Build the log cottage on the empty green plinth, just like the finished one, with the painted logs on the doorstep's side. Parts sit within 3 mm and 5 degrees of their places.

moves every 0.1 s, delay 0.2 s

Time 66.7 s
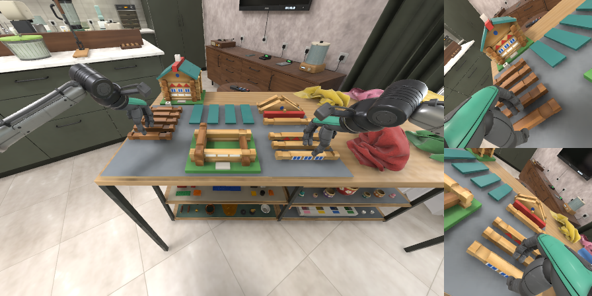C542 R570576334500600500500500600032t515523625i524570625m506570625r490540566l479539559e624538244 L431578360501600499500499400032t515477624i524430626m506430626r490459566l479461560e388547263 E500529

L500510500
L500503500
Lm500499500
hold
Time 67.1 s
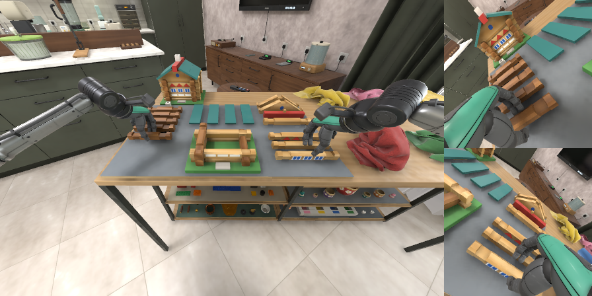C542 R570576334500600500500500600032t515523625i524570625m506570625r490540566l479539559e624538244 L431583360501600499500499400032t515477624i524430626m506431625r490459566l479461560e388549263 E500529

hold
L500501500t500495500i500506500m500505500
hold
L500502500t500495500i500506500m500505500
Lt500495500i500504500m500504500
Lt500499500i500502500m500501500
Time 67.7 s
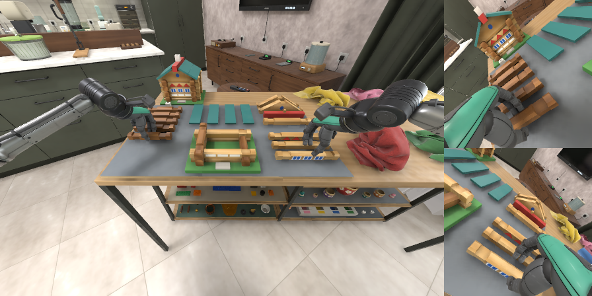C543 R570576334500600500500500600032t515523625i524570625m506570625r490540566l479539559e624538244 L431583360501600499500499400025t515474624i524434626m506434625r490459566l479461560e388549262 E500529

Lt501489497i499506498m500505498r500500498l500500499
L500499500t502479493i498510496m500509495r500500497l501500497
L500496500t502479493m499510496
L502486499500502499500i499511497r500500497l501499497
L505476498500506500500i499511497r500500497l501499497e499490502
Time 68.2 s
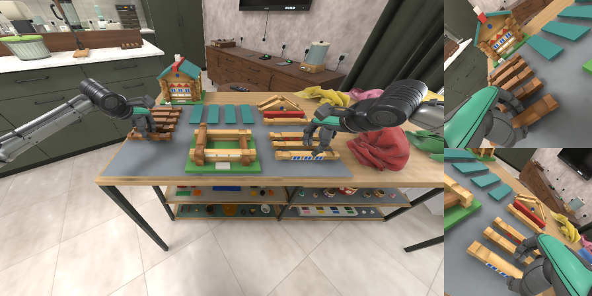C543 R570576334500600500500500600032t515523625i524570625m506570625r490540566l479539559e624538244 L431583360501600499500499400019t515471624i523437625m507437625r490459564l479461558e388549262 E500529

L513468497501512500500m500510496
L522465496501517500500t501482495r500500497l500500498
L531469494500520500500t501483495i498510497m500509497l500500498
L536475493500521500500t501484495i498509497m500508497r500500497l500500498
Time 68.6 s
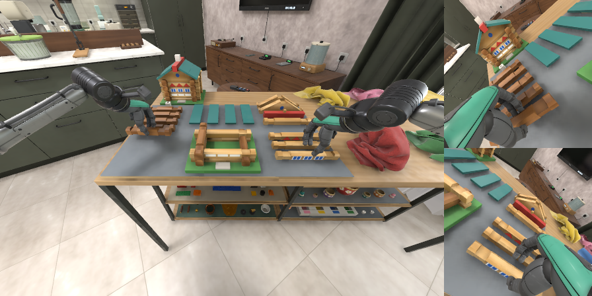C543 R570576334500600500500500600032t515523625i524570625m506570625r490540566l479539559e624538244 L435574359501600500489500401018t515470624i524437625m506437625r490459561l479460555e389545264 E500529

L540482491500521500500t502485495r500499497l500499498
L542485491500521499500t501486496i499508498m500507497
L543490491500520499500i499507498l500499499
L543493491500520500500r499499499l500499499e515498515
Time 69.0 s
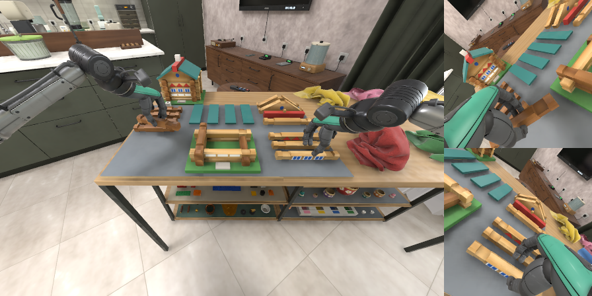C543 R570576334500600500500500600032t515523625i524570625m506570625r490540566l479539559e624538244 L447565356500600500465500407019t515471624i523437625m507437625r490459558l479460552e392544268 E500529

L544495491500521500500i499507498e517498515
L544496491500521500500m499506498r499499499e519499516
L544497490500521499500
L543499490500520500500
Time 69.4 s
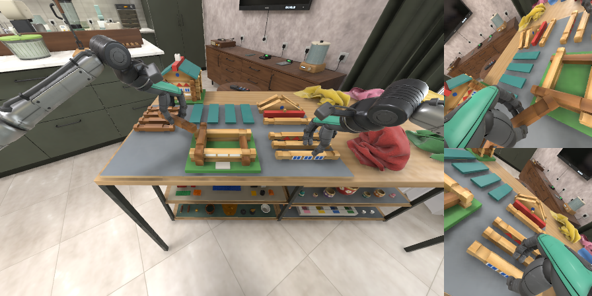C543 R570576334500600500500500600032t515523625i524570625m506570625r490540566l479539559e624538244 L467562352500600500436500423019t515471624i523437625m507437625r490458556l478459551e400543276 E500529

L543499491500520500500t502487497
L544500490500520500500
L544500490500521499500
L544499491500521499500
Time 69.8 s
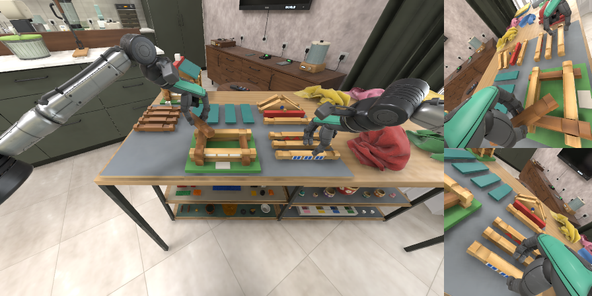C543 R570576334500600500500500600032t515523625i524570625m506570625r490540566l479539559e624538244 L484561348500600500417499444019t515471624i524437626m506437625r490458556l478458551e410544282 E500529

L544499491500520500500
L544500490500520500500t501488497i499506498e534494512
L543504490500520500500
L540508491500520499500
